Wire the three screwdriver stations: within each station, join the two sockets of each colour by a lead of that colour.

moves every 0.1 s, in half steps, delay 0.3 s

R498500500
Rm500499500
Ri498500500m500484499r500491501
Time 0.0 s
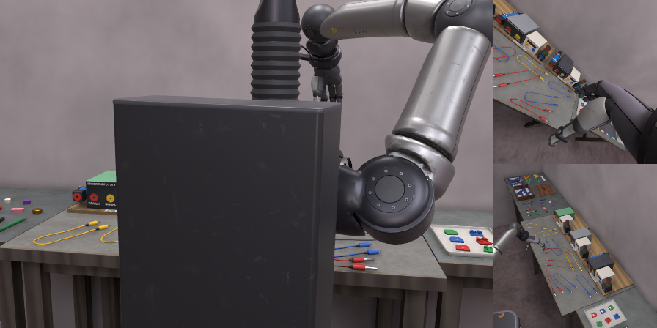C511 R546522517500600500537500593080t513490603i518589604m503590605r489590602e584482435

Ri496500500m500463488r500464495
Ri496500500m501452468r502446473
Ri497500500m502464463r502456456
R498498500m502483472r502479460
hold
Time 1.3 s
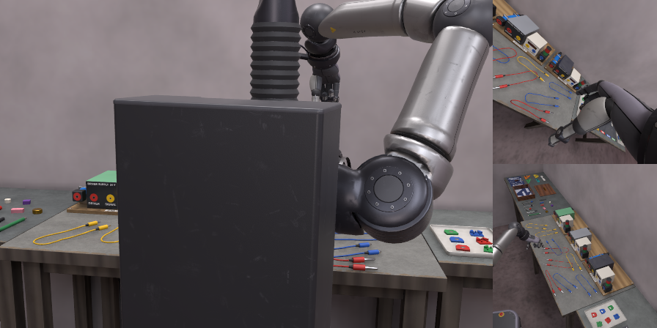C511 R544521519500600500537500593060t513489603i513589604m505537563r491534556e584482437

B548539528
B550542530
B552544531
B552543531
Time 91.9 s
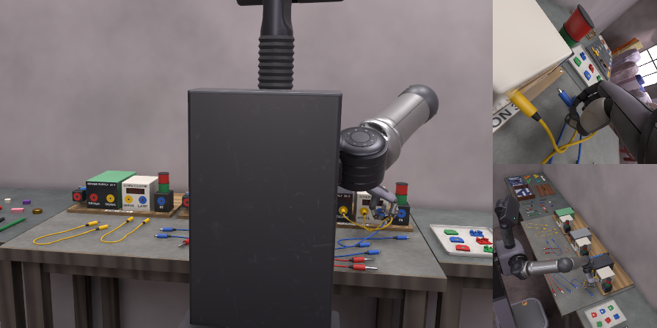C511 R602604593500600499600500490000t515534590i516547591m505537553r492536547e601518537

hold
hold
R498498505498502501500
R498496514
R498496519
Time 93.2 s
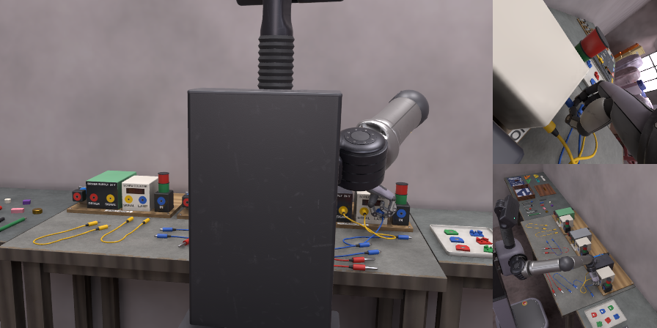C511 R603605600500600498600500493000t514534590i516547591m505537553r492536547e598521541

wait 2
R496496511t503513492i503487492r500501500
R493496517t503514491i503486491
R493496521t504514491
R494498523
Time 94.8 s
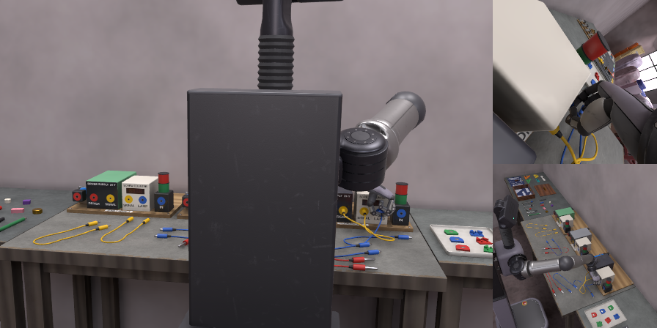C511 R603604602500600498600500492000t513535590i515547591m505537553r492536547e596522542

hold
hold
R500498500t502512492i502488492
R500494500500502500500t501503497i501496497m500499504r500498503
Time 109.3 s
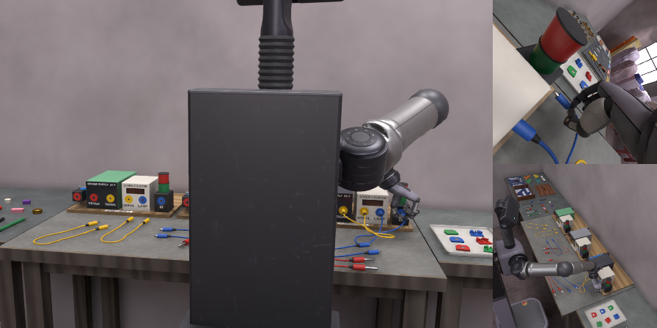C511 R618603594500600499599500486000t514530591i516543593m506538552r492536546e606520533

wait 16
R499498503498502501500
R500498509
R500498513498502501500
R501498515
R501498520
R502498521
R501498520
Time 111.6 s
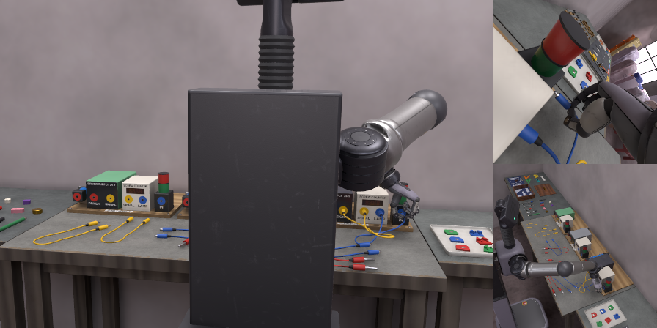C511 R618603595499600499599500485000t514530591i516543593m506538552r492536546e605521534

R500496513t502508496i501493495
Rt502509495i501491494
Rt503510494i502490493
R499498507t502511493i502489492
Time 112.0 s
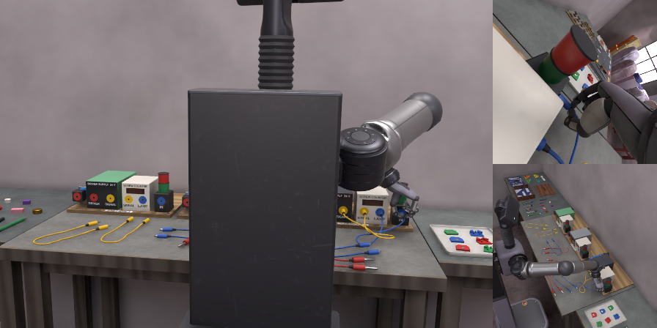C511 R619603598499600498599500484000t513530591i516543593m506538552r492536546e603522536

Rt503513493i503488491
Rt503514492i503487490
hold
hold
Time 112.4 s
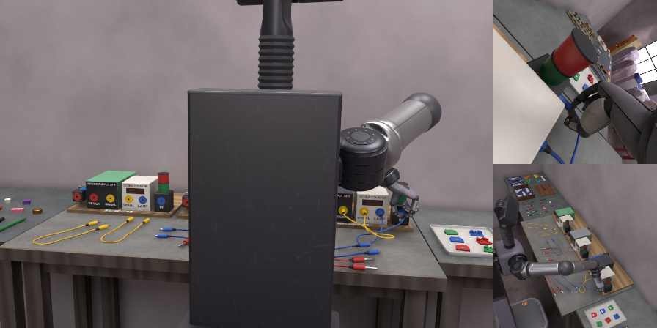C511 R619603598499600498599500484000t513531591i516543593m506538552r492536546e603522537

hold
hold
hold
hold
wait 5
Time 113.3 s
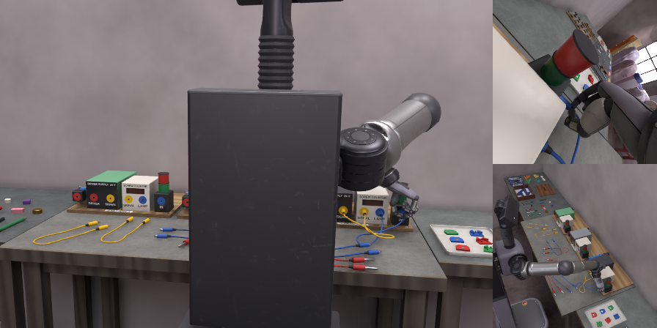C511 R619603598499600498599500485000t513531591i516543593m506538552r492536546e603522537

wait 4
R497498508t504516490i504485488
R494496514t504517489i504484487
R494496519
R495496522
hold
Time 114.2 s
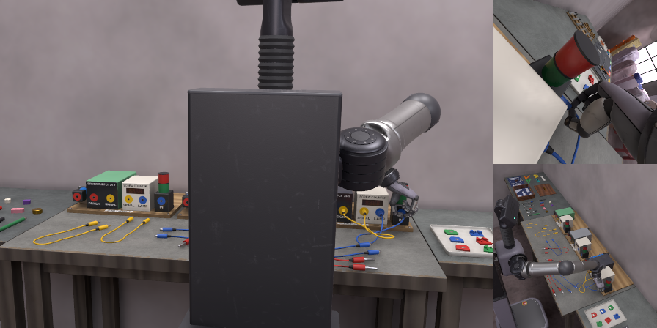C511 R619603599499600498599500485000t513531591i516543593m506538552r492536546e603522537

R496496520
hold
R497496517
R499496512
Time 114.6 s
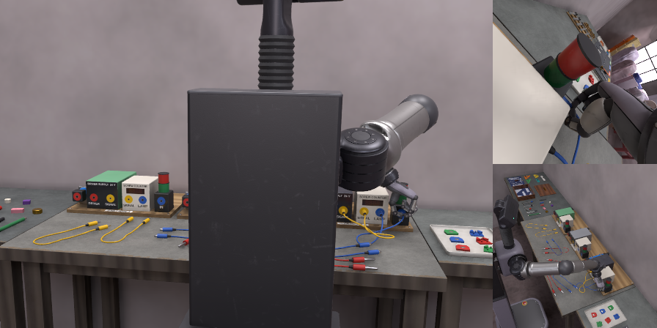C511 R618603599499600498599500484000t513531591i516544593m506538552r492536546e602523538

R500498504
R501498502
R501498502
R501498502
hold
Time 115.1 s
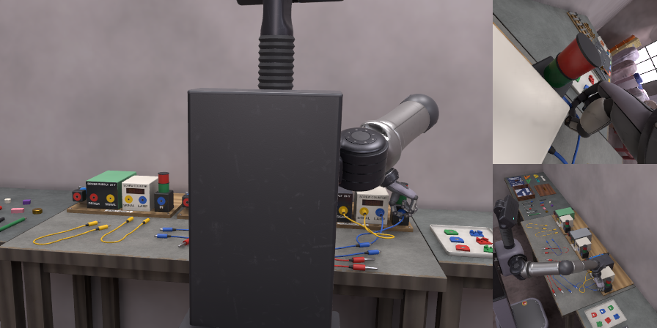C511 R618603599499600498599500484000t513531591i516544593m506538552r492536546e602523538

hold
R499496503m500500501
R499492503t503511493i503490492m500500502r500499502
R497480499t502500498i500503497m500499503r500498505
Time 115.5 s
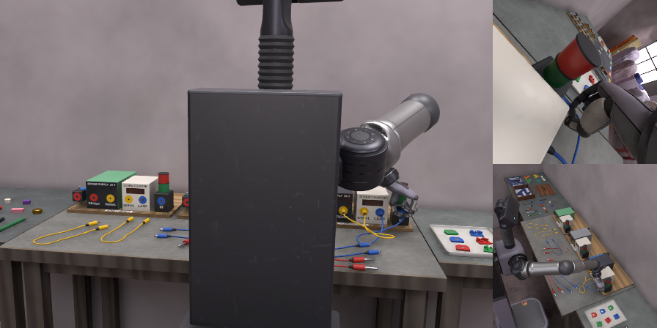C511 R618603599499600498599500485000t513531591i516543593m506538552r492536546e603523537

R496464493t501492501i499512499m500499508
R489442477t501491501i499513499m500499505r500498506
R479432452t500492501r500500505
R465436424t500496499i499504500m500500504r500500504
R457448403502502499500t500499499
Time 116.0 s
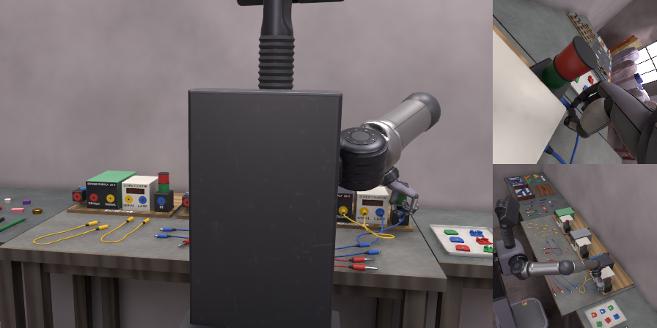C511 R618601599499600499599500485000t514530590i516547591m506537556r492534550e603521537

R455468404
R462482418
R475492448500500500500
hold
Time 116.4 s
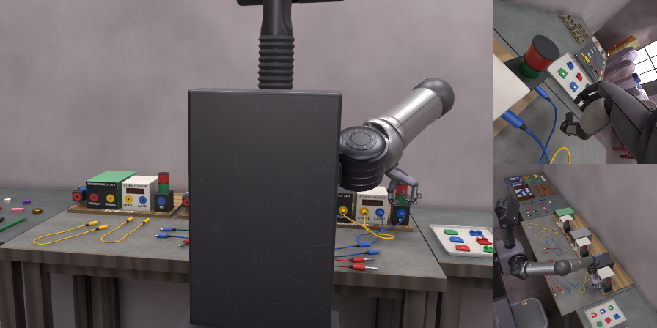C511 R614591589500600499599500485011t514522591i514557591m506536562r492534555e608513528

hold
hold
hold
B500504500
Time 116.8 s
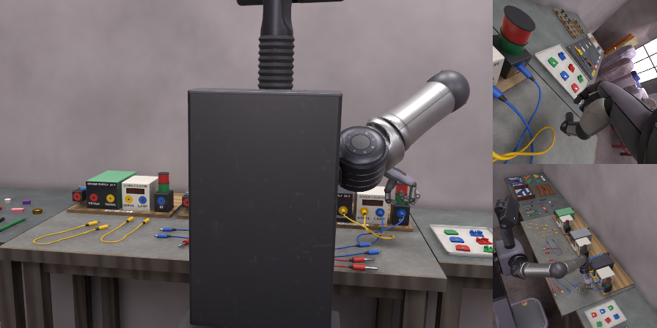C511 R610589579500600500599500484011t514522591i514557591m506536563r492534556e611509521

B500515500
B500531500
B500546500
B500555500
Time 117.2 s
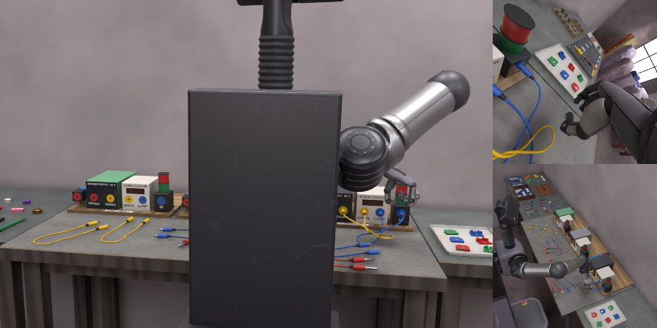C511 R609589579499600500599501484011t514522591i514557591m506536563r492534556e611509521

B500558500
B500554500
B501546500
B501533500
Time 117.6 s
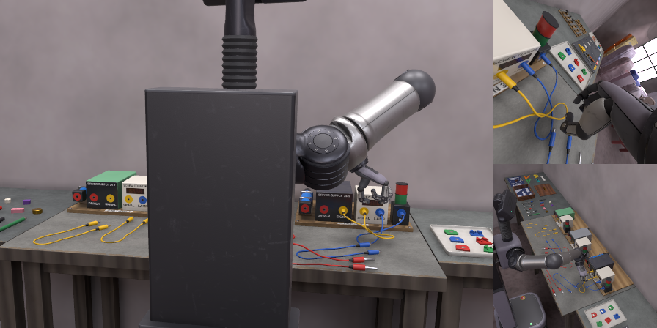C511 R589589582500600500599500484011t514522591i514557591m506536563r492534556e594509523

B500517500
hold
hold
hold
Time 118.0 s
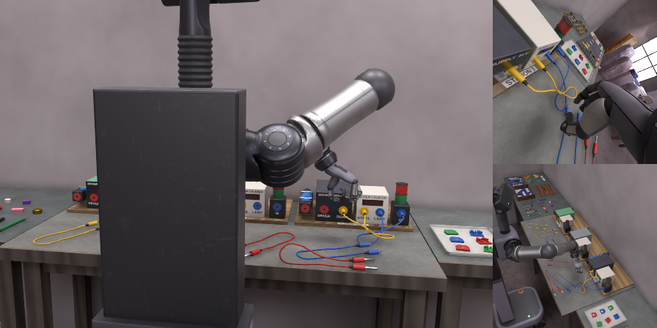C511 R571589584500600500599500484011t514522591i514557591m506536563r492534556e575509526

hold
hold
hold
hold
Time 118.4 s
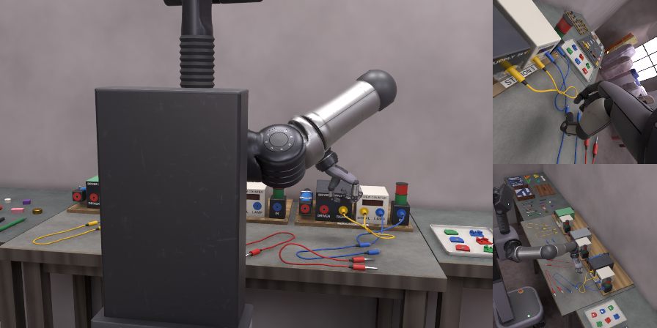C511 R573589584499600500599500484011t514522591i514557591m506536563r492534556e574509526

R505508487500512500500
R509518473500526500500
R515532457500552500500
R517538449500578500500
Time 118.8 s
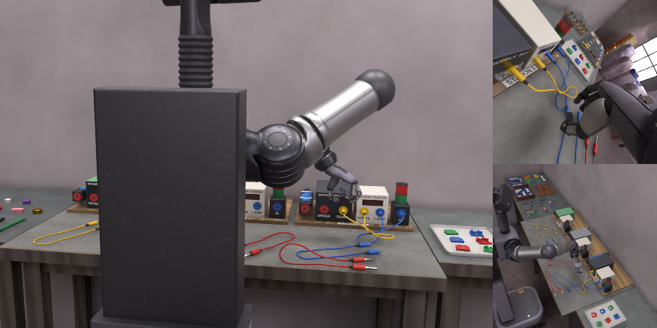C511 R572589584500600500599500484011t514522591i514557591m506536563r492534556e574509526

R520544446500600500500
R520546446499612498500
R519546448499608498500
R516544455499596498500
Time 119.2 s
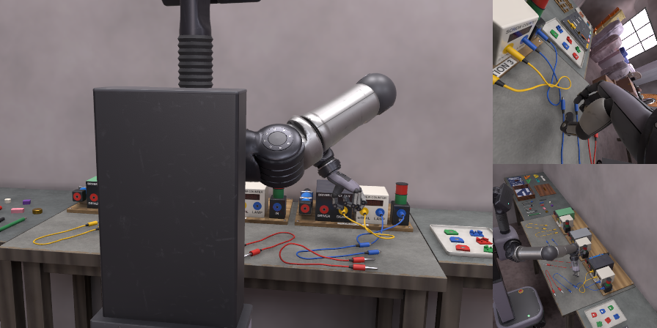C511 R575594577499600500589501455011t514522591i514557591m506536563r492534556e574512527

R511540463499574498500
R507534474500554500500
R504526485500534500500
R501518493500518500500
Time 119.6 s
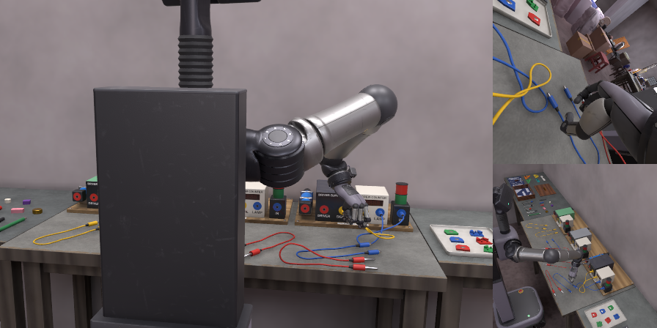C511 R578602569500600500548500412011t514522591i514557591m506536563r492534556e576518528

R500512496
hold
hold
hold
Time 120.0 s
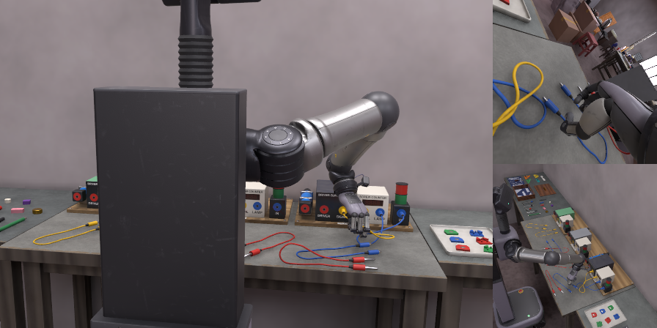C511 R579607567500600500529500404011t514522591i514557591m506536563r492534556e577521529

R497500499
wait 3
R499512503
R499526507500502500500
R498538510
R498540510
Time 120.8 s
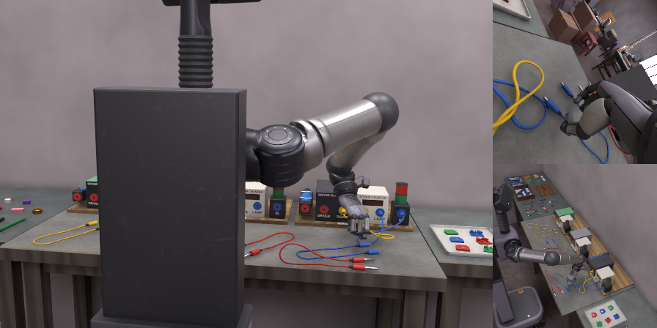C511 R579608567500600500529500404011t514522591i514557591m506536563r492534556e577522529

R498532505
R498522501
hold
hold
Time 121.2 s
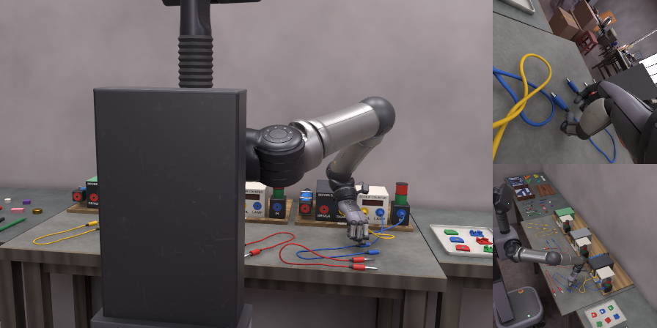C511 R579613568500600500529500404011t514522591i514557591m506536563r492534556e576525532

hold
hold
Ri500500501
hold
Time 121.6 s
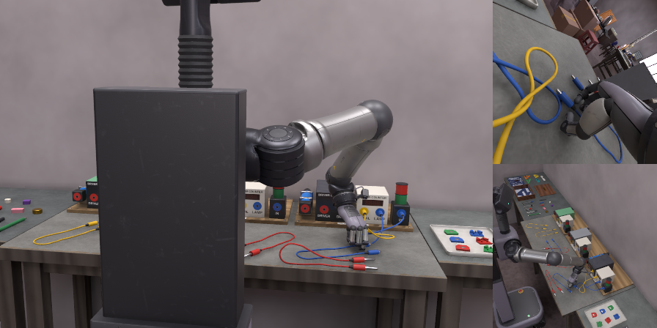C511 R579616568500600500529500404011t514522591i514556591m506536563r492534556e575526533

hold
R500498500t500505500i500495501
R500496500
hold
Ri501494500
Rt500501500i501494500
Rt500501500i501494500
Rt500502500i500494499
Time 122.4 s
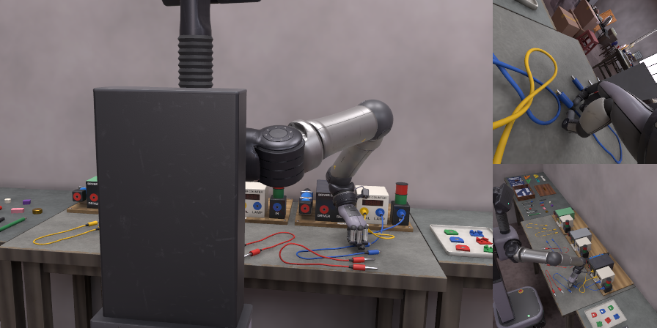C511 R579615568500600500529500404004t514527591i515552592m506536563r492534556e576526533

Rt500503500i500495499
Rt500499500i500499500
Rt501504497i501496497m500500499r500500499
Rt501509495i502492494m500500497r500500497
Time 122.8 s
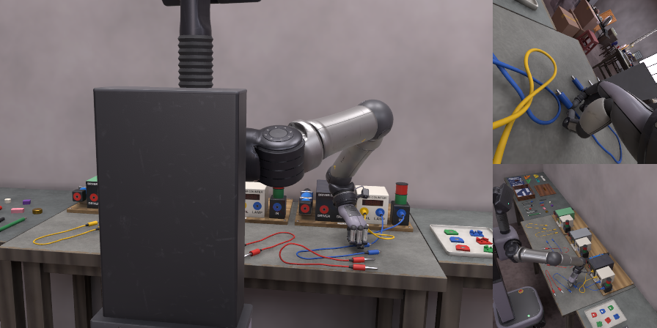C511 R579615568500600500529500404000t514528591i516545592m506536563r492534556e576526533

Rt502512493i503489492
Rt501512494i502489493m500500497
Rm500500497r500500498
Rr500500498
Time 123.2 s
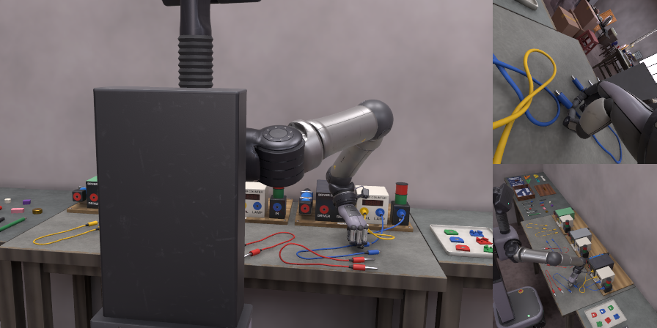C511 R579615568500600500529500404000t515530590i516543591m506537561r492534554e576526533

Ri502489493m500500497r500500498
Rt502511495r500500498
hold
Rm500500498r500500498
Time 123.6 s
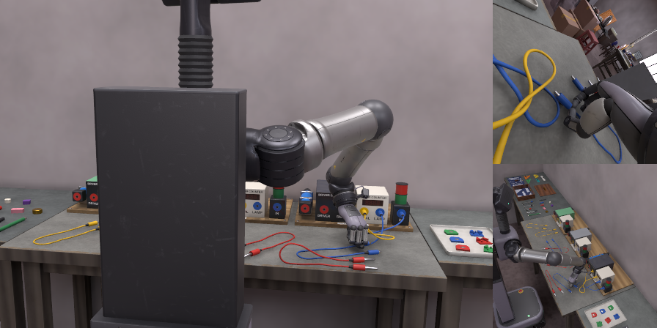C511 R579615568500600500529500404000t514530589i517543591m506537558r492534551e576526533

hold
R497490499
R496474500t502512494m500501498r500501499
R488446503500494500500
R475418508500486500500
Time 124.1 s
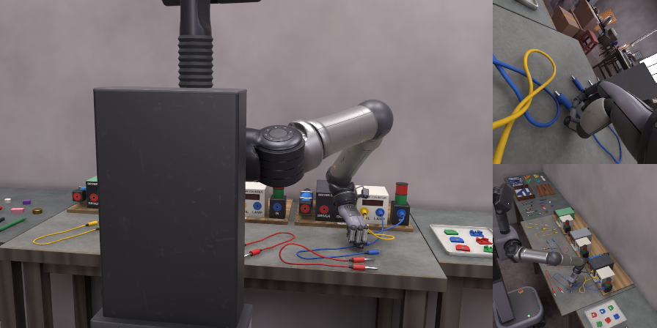C511 R579615568500600500529500404000t514530590i516543591m506537555r492534549e576526533

R446400517500472500500i502488492r500501499
R412398530500458500500
R381414543500446500500
R360438551500438500500
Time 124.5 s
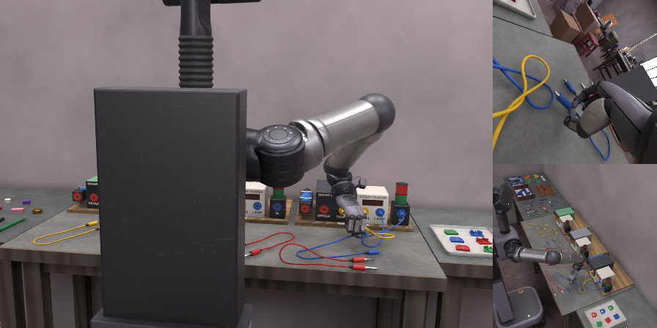C511 R577606569500600500533500406000t514531590i516543591m506538553r492535548e576522531

R348464554500434500500
R343484557498430501500
R342500559498430501500
R345510565499430503500
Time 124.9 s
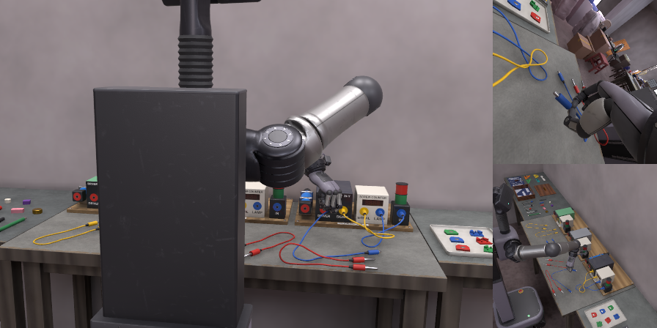C511 R558593576500600500560500420000t514530590i517543592m506538553r492536547e569513534

R351520573501434502500
R359532585501438502500
R381542589500446500500
R412548588500458500500
